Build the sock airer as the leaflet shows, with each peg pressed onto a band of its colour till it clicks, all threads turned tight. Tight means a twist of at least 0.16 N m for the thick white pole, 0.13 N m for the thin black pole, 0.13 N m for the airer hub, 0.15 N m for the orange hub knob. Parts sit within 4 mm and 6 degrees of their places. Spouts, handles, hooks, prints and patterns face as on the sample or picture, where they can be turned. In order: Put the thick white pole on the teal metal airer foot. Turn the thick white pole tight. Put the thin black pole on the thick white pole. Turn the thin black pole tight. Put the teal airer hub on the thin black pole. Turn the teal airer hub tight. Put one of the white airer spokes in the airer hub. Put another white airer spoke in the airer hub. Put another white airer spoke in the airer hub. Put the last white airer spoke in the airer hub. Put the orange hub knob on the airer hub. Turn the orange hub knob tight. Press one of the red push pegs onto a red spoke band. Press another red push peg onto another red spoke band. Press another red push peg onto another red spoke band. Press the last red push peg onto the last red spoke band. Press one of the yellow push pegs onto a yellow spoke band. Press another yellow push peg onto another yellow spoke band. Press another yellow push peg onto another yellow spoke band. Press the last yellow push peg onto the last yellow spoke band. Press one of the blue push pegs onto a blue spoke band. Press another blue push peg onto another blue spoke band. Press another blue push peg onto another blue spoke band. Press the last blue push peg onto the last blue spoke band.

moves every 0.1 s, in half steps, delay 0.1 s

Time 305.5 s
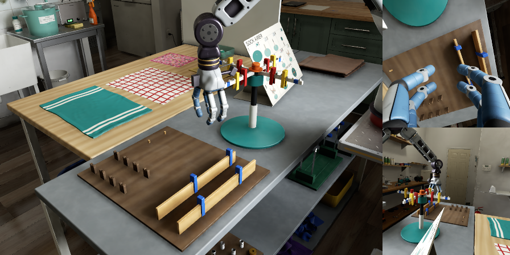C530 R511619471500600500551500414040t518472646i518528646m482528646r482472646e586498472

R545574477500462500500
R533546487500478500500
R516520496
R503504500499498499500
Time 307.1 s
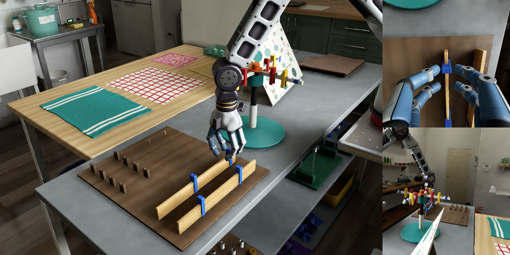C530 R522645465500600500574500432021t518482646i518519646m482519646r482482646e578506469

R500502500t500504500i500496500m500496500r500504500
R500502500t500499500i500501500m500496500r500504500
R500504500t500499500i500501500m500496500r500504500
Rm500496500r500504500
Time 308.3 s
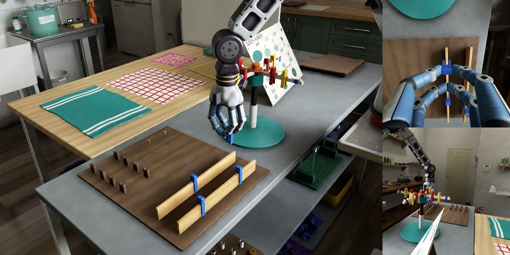C530 R522622466499600500573500432011t518488645i518514645m482505643r482496642e591494470

R497368528501502499500
R499372538
R500378551499502499500
R500388568499502499500
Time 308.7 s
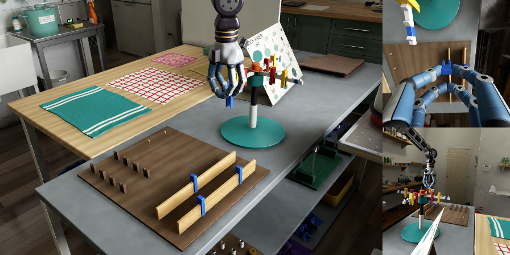C530 R522594471499600500572501431011t518488645i518514645m482505643r482496642e604485473

R500420576
R498462575501502499500
R499500561
R500526537
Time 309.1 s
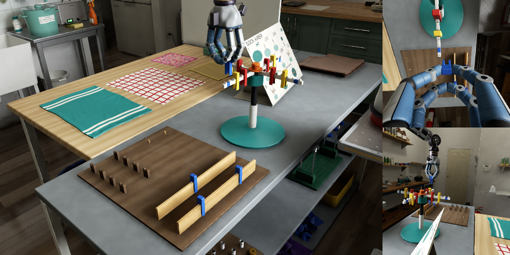C530 R522577486500600500571500430011t518488645i518514645m482505643r482496642e610483478

R500530514500500500500
R499518504
hold
hold
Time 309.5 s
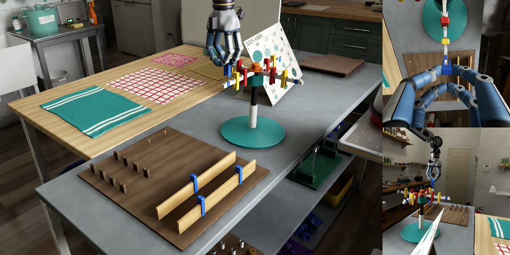C530 R522581491500600500571500430011t518488645i518514645m482505643r482496642e609484480

hold
R504514504500500503500
R508528508500502506500
R507540507
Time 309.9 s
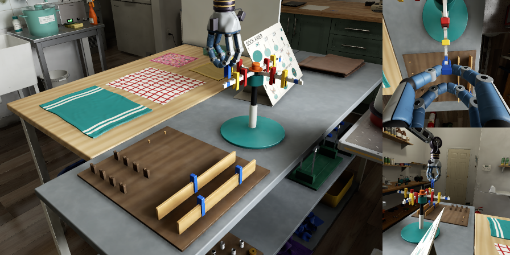C530 R523584492498600500571501429011t518488645i518514645m482505643r482496642e609483480

R503544503500500503500
R499540501
R501530501
R500526500
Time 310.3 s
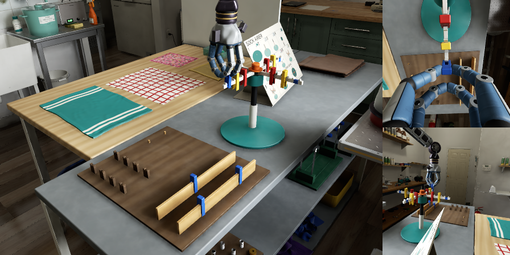C530 R523591493497600500571502429011t518488645i518514645m482505643r482496642e607484481

R500524500
R500524500
R500520500
R500512500
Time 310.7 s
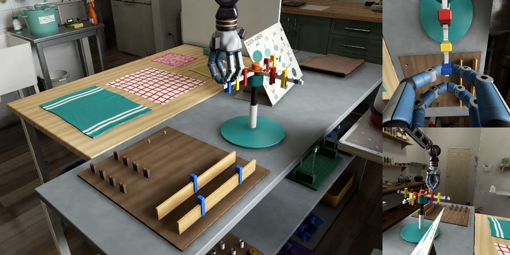C530 R523596493497600500571502429011t518488645i518514645m482505643r482496642e605485481

hold
hold
R501504501t500524486i500464479m500472481r500528481
R501500501t500509496i500486495m500489495r500511495
R501498501t500499500i500500501m500499500r500500501
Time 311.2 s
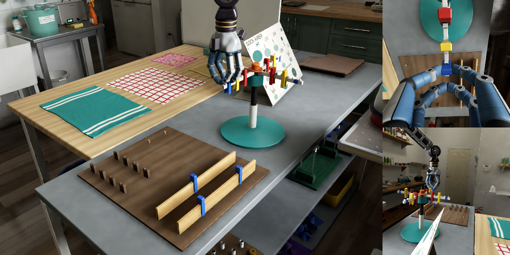C530 R523596492497600500571502429012t518487645i518515645m482506643r482496643e605485481

R501496501m500501500r500500499
R501496501i500501500r500500499
R501492501t500500499m500500499r500500499
R500476500t500498500i500502499m500502500r500498500
